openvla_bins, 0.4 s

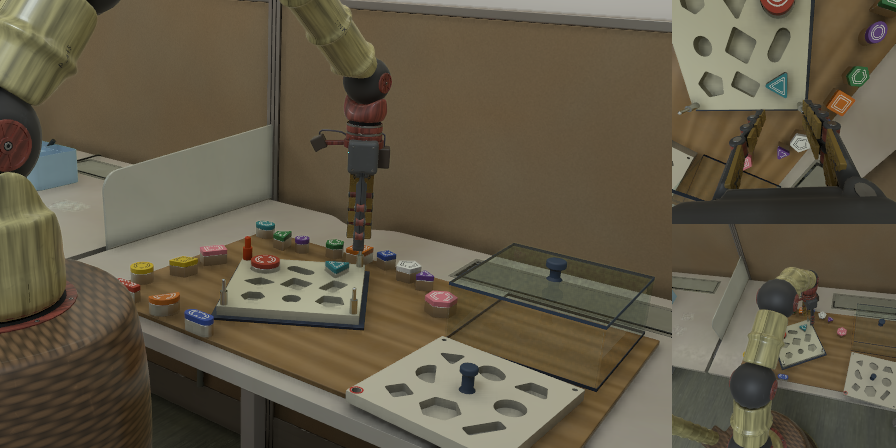R 42 18 1435, -4 95 30, 4 -30 95, 59. Base. Camera 564, 4 -95 -31

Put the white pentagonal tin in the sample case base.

180 137 148 128 117 125 113 128 128 128
